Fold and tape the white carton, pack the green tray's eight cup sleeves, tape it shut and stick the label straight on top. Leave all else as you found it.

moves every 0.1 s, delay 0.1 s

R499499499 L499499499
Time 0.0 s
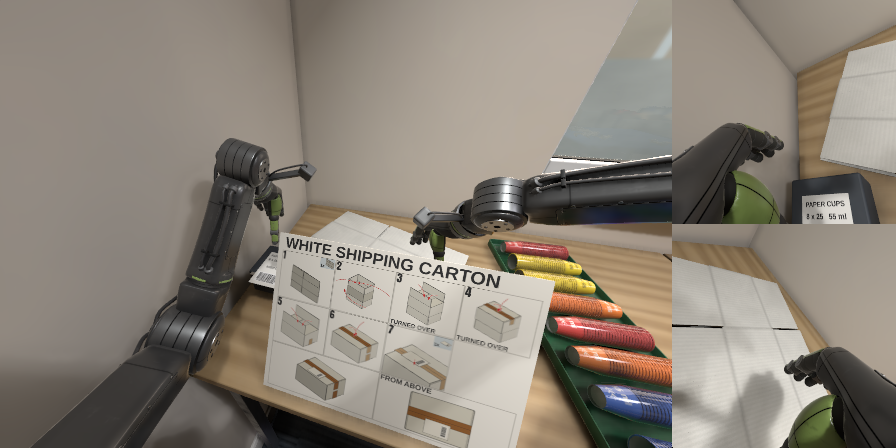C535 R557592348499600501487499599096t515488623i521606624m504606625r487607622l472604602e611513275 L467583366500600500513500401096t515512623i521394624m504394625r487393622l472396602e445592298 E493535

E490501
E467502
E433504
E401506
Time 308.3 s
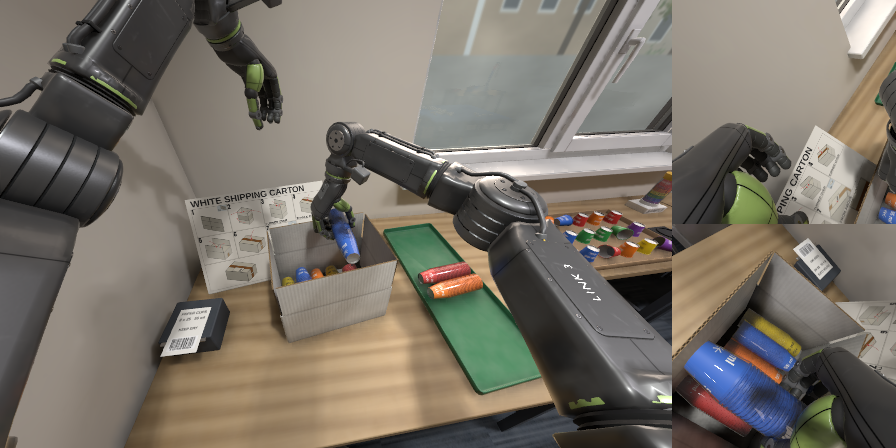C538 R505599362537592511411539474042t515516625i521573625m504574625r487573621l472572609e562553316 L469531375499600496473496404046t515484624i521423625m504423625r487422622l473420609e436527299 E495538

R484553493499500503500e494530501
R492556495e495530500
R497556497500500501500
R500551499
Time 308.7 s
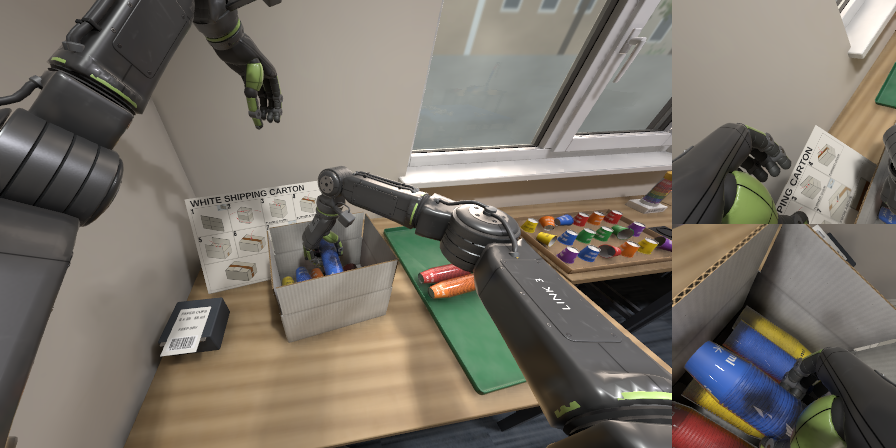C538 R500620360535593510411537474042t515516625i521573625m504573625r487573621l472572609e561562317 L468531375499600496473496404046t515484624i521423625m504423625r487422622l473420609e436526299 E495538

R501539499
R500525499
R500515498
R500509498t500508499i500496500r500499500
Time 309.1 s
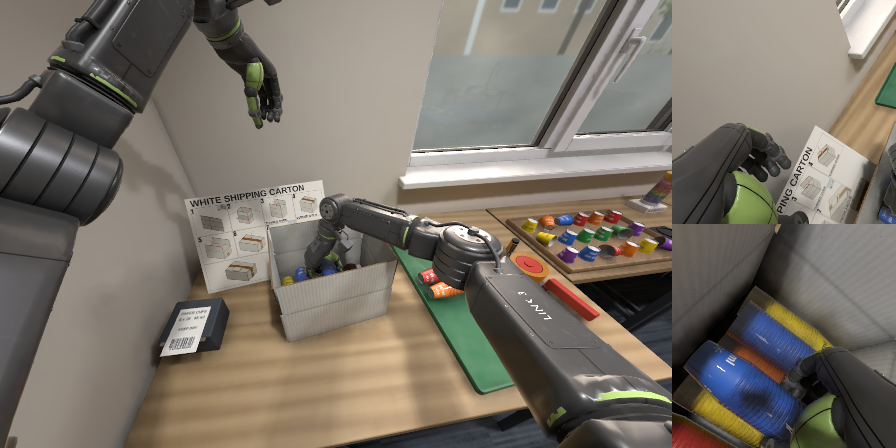C538 R500636360535593510410536474042t515516625i521573625m504573625r487573621l472572609e559572316 L469531375499600496473496404046t515484624i521423625m504423625r487422622l473420609e436526299 E495538

R501503499t500503500i500499500m500499500
Rt500499500i500501500m500502500r500501500l500501500
Rt500497500i500503500m500504500r500503500l500504500
Rt500495500i500505500m500506500r500506500l500506500
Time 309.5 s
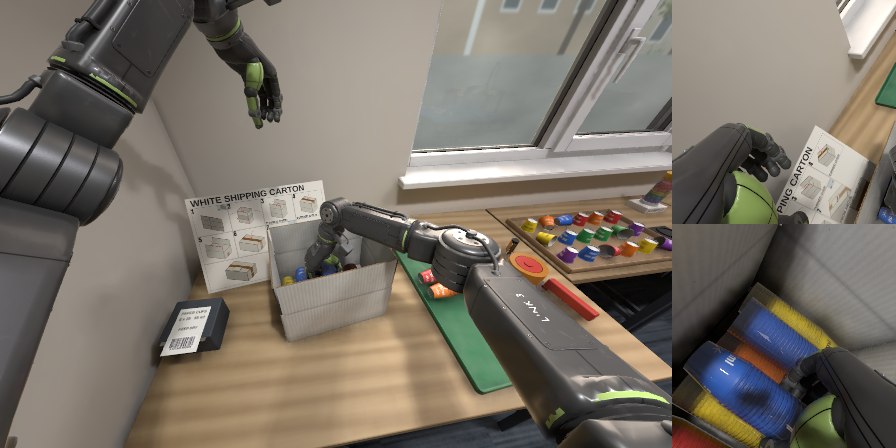C538 R500637360535593510410536474045t515514625i521575625m504574625r487574621l472573609e559574315 L468531375499600496473496404046t515484624i521423625m504423625r487422622l473420609e436526299 E495538

Rt500493500i500510501m500511500r500510500l501511500
Rt500496500i500511501m500512500
Rt500499500i500511501m500512500l500506500
Rt500501500i501510500l499503500
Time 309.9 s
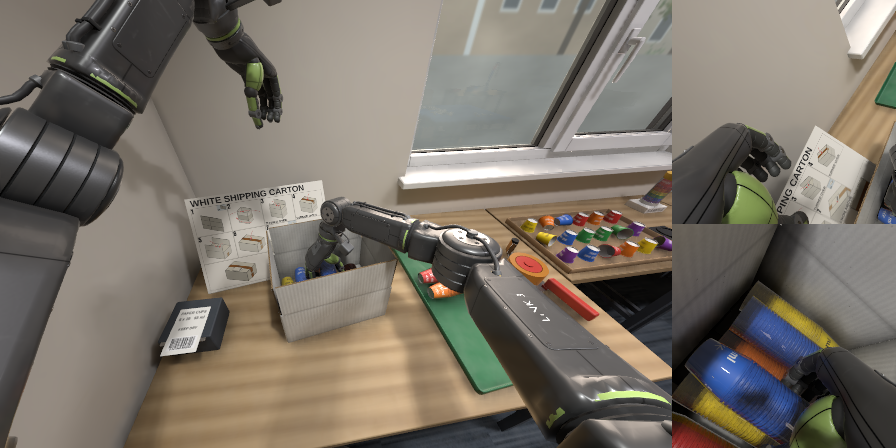C538 R500637360534593510410536475058t515509625i521581626m504583625r487583621l473584610e559573316 L468531375499600496473496404046t515484624i521423625m504423625r487422622l473420609e436526299 E495538

Ri501509500m501507500
Rt500501500i501508499
hold
Ri500507499m500503500
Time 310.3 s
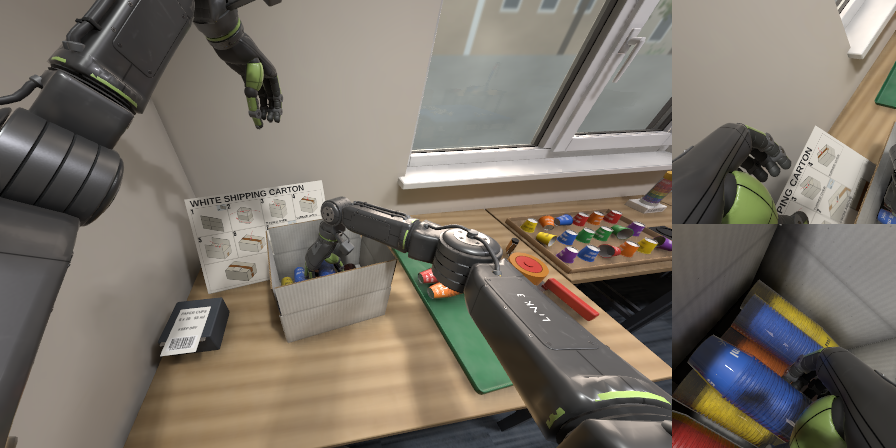C538 R500637361534593510410536475061t515510625i521585625m505587625r487584621l472586610e559573316 L468531375499600496473496404046t515484624i521423625m504423625r487422622l473420609e436526299 E495538

Ri500506500m500502500
Ri500505500m499501500
Rm499500500
R499495498
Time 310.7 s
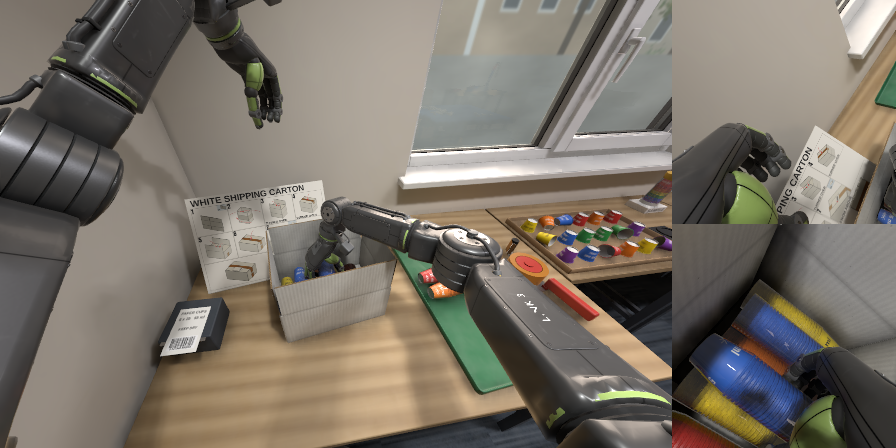C538 R500637360534593510410536474061t515510625i521586625m504586625r487584621l472586610e559573316 L469531375499600496473496404046t515484624i521423625m504423625r487422622l473420609e436526299 E495538

R499487498i500504500m500499500
R499474498i500501500e499485503
R500461499i500495500m500498500e502479502
R501449499i500494500m500498500e501473503
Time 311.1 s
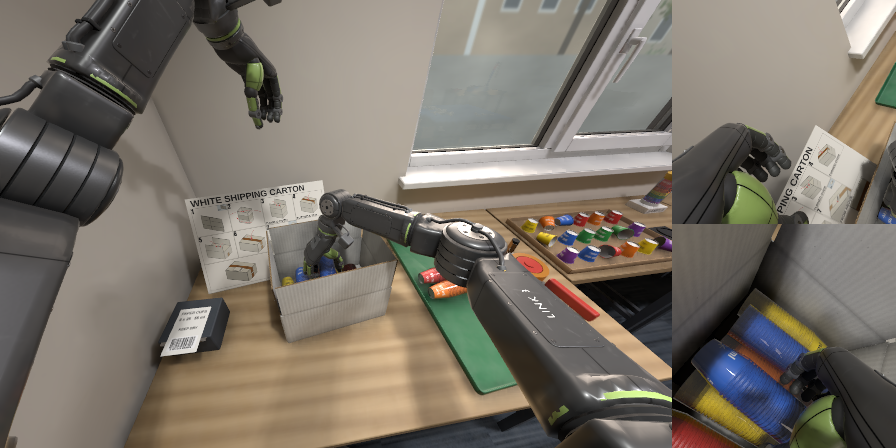C538 R500627360535593510410536474062t515510625i521588625m504585625r487584621l472586610e561568316 L469531375499600496473496404046t515484624i521423625m504423625r487422622l473420609e436527299 E495538

R501440499m500498500
R501436499
R503437499500501500500t500496500i500503500m500503500r500504500l501502500
R517445501501508502500
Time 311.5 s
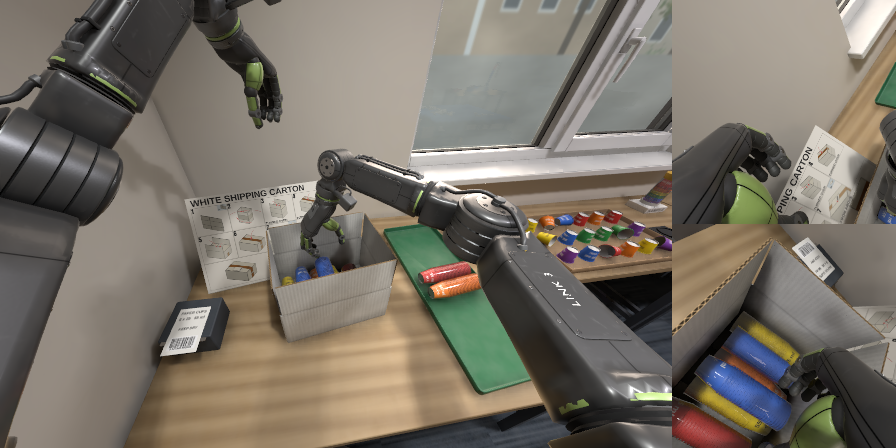C538 R501600360534593510410536475060t515510625i521585625m504584625r487585621l472586610e561554317 L469530375499600496473496404046t515484624i521423625m504423625r487422622l473420609e436526299 E495538

R533453504502516504500l501502500e533478496
R543461506502521506500l500502499e541482494
R546467507502523507500e544487490
R548478508502524506500
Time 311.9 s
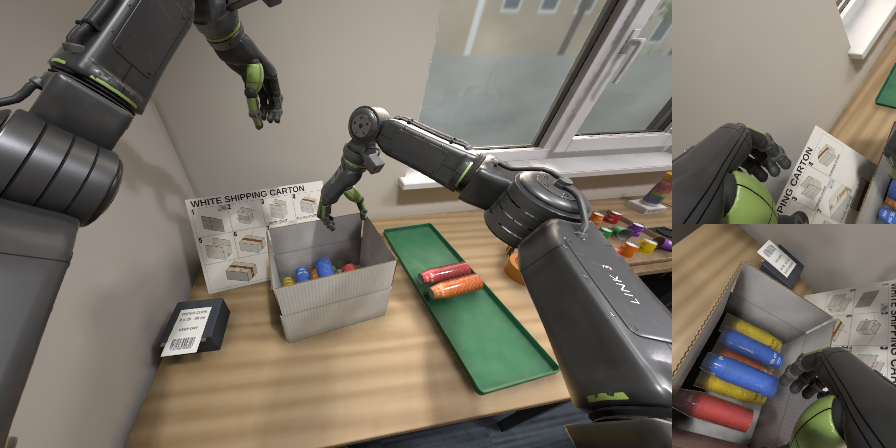C538 R517583363528596504404528503066t515506625i521587625m504587625r487588621l473587610e579547313 L469531375499600496473496404046t515484624i521423625m504423625r487422622l473420609e436527299 E495538

R548487509502524506500
R549499509502524506500
R549508508502524505500
R550516508502524505500e539510479
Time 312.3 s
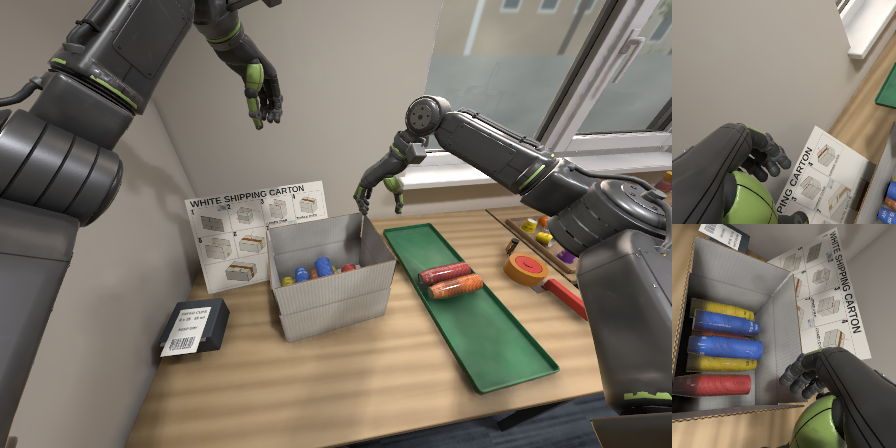C538 R539582367519598498410519539066t515506625i521587625m504587625r487588621l473586610e598549306 L468531375499600496473496404046t515484624i521423625m504423625r487422622l473420609e435527299 E495538

R549521507502523505500
R550525506502522504500
R548528505502521503500
R547530504503520503500
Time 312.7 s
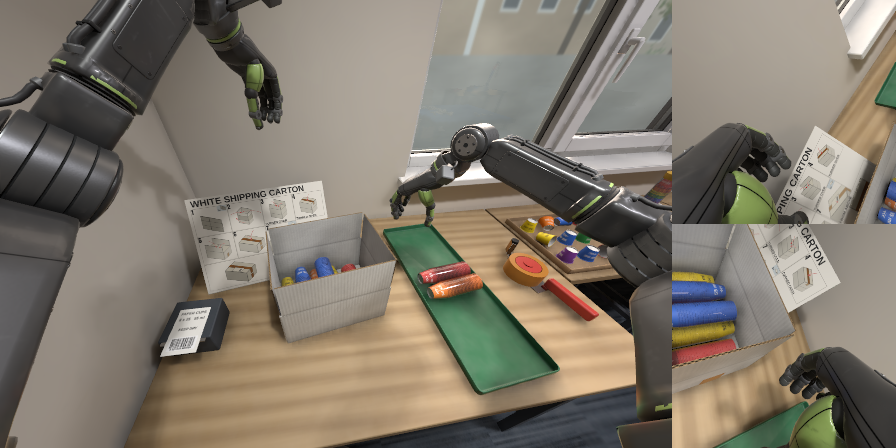C538 R558591370512599495425512565066t515506625i521587625m504587625r487588621l473586610e610554298 L468531375499600496473496404046t515484624i521423625m504423625r487422622l473420609e435527299 E495538

R546531503503520503500
R544531502502519503500e519510479
R543530502502518503500
R540528502503517503500
